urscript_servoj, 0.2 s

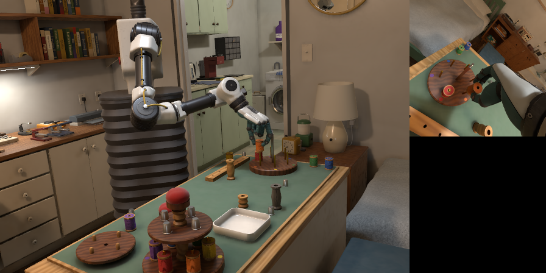R joints -13 37 119 8 -77 54, 389 -396 123, 0 1 -100, 82 -58 0, 22, tips 15 29 124, 24 66 125, 6 65 125, -10 43 56, -22 42 51. Torso joints 446. Base. Camera 17 -1673 479, 13 96 -24, 99 -15 -7
servoj([-0.2239, 0.6423, 2.0740, 0.1352, -1.3387, 0.9359])
rq_move(197)
set_thumb([0.015, 0.029, 0.124])
set_index([0.024, 0.066, 0.125])
set_middle([0.006, 0.065, 0.125])
set_ring([-0.010, 0.043, 0.056])
set_little([-0.022, 0.042, 0.051])
set_torso([0.446])
set_base([0.000, 0.000, 0.0000])

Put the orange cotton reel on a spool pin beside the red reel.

servoj([-0.2241, 0.5946, 2.0405, 0.0987, -1.3056, 0.9107])
rq_move(236)
set_thumb([0.016, 0.040, 0.121])
set_index([0.023, 0.061, 0.123])
set_middle([0.006, 0.060, 0.123])
set_ring([-0.010, 0.044, 0.055])
set_base([0.000, 0.000, 0.0001])
